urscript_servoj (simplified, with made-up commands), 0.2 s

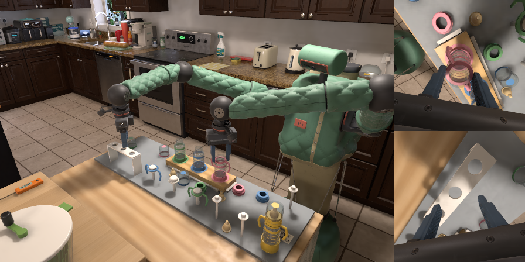R joints 122 51 -120 71 109 -92 56, 896 -544 143, 0 0 -100, -65 -76 0, 65. L joints 123 10 -112 90 -57 77 -62, 744 -149 133, 0 0 -100, 75 -66 0, 47. Torso joints 485. Base. Camera 1521 376 721, -69 -57 -45, -63 78 -1
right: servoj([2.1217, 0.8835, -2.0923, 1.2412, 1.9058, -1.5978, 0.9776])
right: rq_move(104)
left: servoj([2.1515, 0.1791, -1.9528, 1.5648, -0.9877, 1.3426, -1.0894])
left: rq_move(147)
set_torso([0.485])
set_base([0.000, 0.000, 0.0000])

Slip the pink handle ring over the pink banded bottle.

left: servoj([2.1496, 0.1783, -1.9536, 1.5645, -0.9900, 1.3408, -1.0889])
left: rq_move(157)
set_base([0.000, 0.000, 0.0002])
